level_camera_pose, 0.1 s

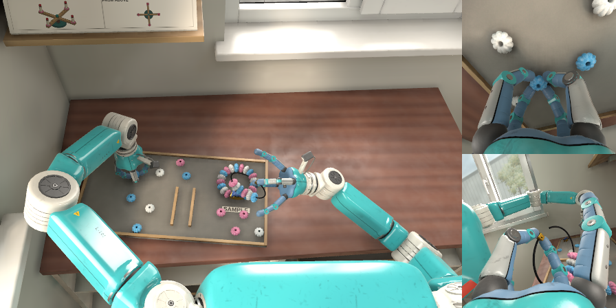R 105 881 531, -91 -35 -21, -41 83 38, 6, tips 0 -9 123, 75 0 122, 0 10 123, -75 0 122. L -239 1050 653, 3 100 -1, 30 -2 -95, 20, tips 0 17 123, 17 0 123, 0 -17 123, -17 0 122. Base. Camera 1080, 3 82 57, 100 -4 0
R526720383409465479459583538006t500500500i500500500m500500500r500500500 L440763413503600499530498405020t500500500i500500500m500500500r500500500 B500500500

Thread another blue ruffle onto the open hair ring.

R526720383409465479459583538000t500506497i499500500m500491495 L445752412520598490528485405006t500496499i494500498m500506498r504500498
